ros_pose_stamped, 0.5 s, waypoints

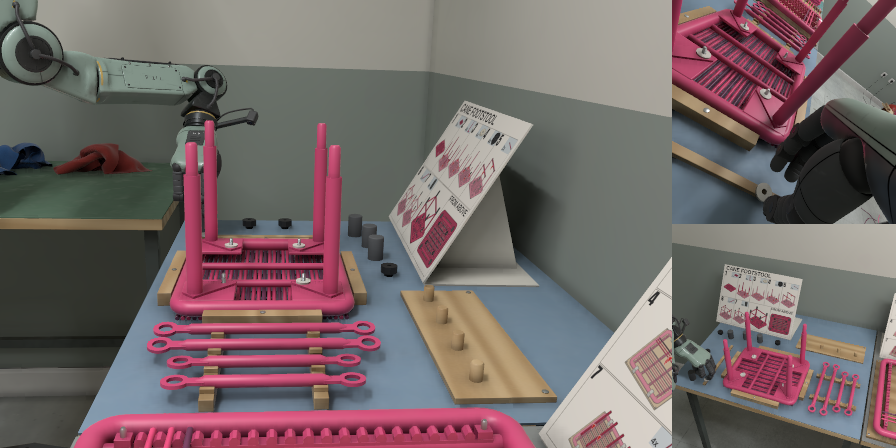R 379 202 53, 1 -1 -100, 16 -99 1, 26, tips 19 34 149, 31 79 150, 8 79 150, -13 48 79. Base. Camera 834 -946 372, -16 95 -27, 98 18 3
pose: {position: {x: 0.3794, y: 0.2022, z: 0.0525}, orientation: {x: 0.997, y: 0.081, z: 0.004, w: 0.007}}
gripper: {position: 0.0261}
thumb: {thumb_x: 0.0191, thumb_y: 0.0338, thumb_z: 0.1490}
index: {index_x: 0.0311, index_y: 0.0790, index_z: 0.1503}
middle: {middle_x: 0.0084, middle_y: 0.0790, middle_z: 0.1501}
ring: {ring_x: -0.0133, ring_y: 0.0485, ring_z: 0.0794}
base: {forward: 0.0000, left: 0.0000, turn_left: 0.000}

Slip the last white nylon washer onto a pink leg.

pose: {position: {x: 0.3759, y: 0.2003, z: 0.0432}, orientation: {x: 0.998, y: 0.060, z: 0.000, w: 0.002}}
gripper: {position: 0.0260}
index: {index_x: 0.0312, index_y: 0.0797, index_z: 0.1507}
middle: {middle_x: 0.0084, middle_y: 0.0795, middle_z: 0.1502}
ring: {ring_x: -0.0133, ring_y: 0.0485, ring_z: 0.0795}
base: {forward: -0.0009, left: 0.0000, turn_left: 0.000}
